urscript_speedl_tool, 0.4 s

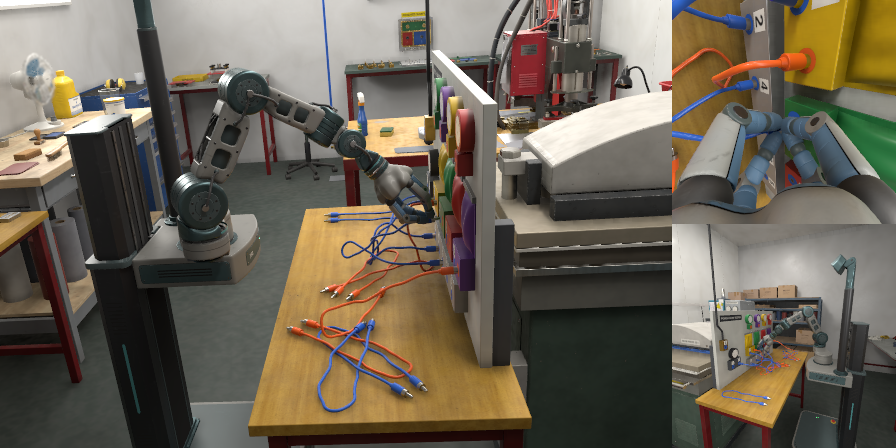R 186 547 1445, 69 73 -4, 47 -49 -73, 6, tips 0 -16 154, 7 0 157, 0 9 157, -16 0 155. Base. Camera 1522, -3 36 93, 100 7 0

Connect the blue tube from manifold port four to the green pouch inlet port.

speedl(in_tool([0.017, 0.017, 0.003, 0.01, 0.00, -0.01]), a=5)
rq_move(255)
set_thumb([0.000, 0.005, -0.005])
set_index([-0.004, 0.000, -0.010])
set_middle([0.000, -0.007, -0.010])
set_ring([0.005, 0.000, -0.007])
set_base([0.000, 0.000, 0.000])
